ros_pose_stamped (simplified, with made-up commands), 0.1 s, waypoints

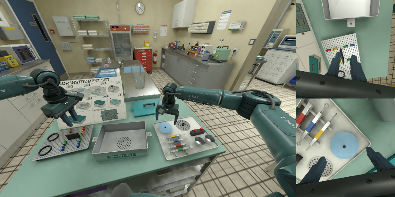R 503 -216 75, 0 0 -100, 52 85 0, 97. L 502 250 177, 0 -1 -100, -92 40 -1, 24. Base. Camera 116 -19 517, 81 -18 -56, -22 -98 0
right_pose: {position: {x: 0.5034, y: -0.2164, z: 0.0746}, orientation: {x: 0.272, y: 0.962, z: -0.001, w: 0.002}}
right_gripper: {position: 0.0970}
left_pose: {position: {x: 0.5024, y: 0.2496, z: 0.1770}, orientation: {x: 0.550, y: -0.835, z: 0.004, w: 0.000}}
left_gripper: {position: 0.0237}
base: {forward: 0.0000, left: 0.0000, turn_left: 0.000}

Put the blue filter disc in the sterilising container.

right_pose: {position: {x: 0.5035, y: -0.2164, z: 0.0750}, orientation: {x: 0.272, y: 0.962, z: -0.001, w: 0.002}}
left_pose: {position: {x: 0.5254, y: 0.3079, z: 0.1352}, orientation: {x: 0.682, y: -0.732, z: 0.005, w: -0.002}}
